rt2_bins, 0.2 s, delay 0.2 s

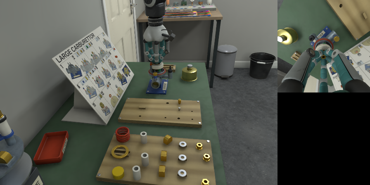R 656 -170 139, 0 0 -100, 99 14 0, 9, tips 0 -13 147, 12 -3 147, 7 10 147, -7 11 147, -12 -4 147. Base. Camera 298 614 492, 44 -74 -51, -88 -47 -7

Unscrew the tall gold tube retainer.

0 128 128 128 128 128 208 255 128 128 128 128 128 128 128 128 128 128 128 128 128 128 128 128 128 128
